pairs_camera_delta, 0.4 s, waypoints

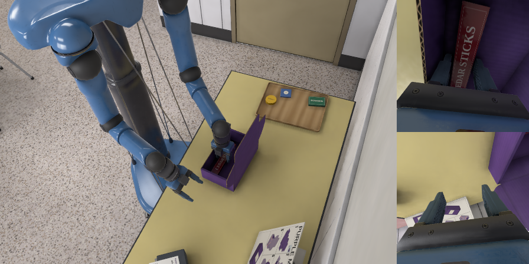R -17 237 1429, 64 56 52, 47 -82 31, 72. L 119 117 1643, 11 58 81, 86 35 -37, 45. Base. Camera 2189, -11 -58 -81

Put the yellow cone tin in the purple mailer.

R: position x=+0 y=+0 z=+0 | L: position x=-5 y=-49 z=-60 rotation rx=+0.0 ry=-1.1 rz=-1.1 | base forward=+0 left=+0 turn_left=+0.0
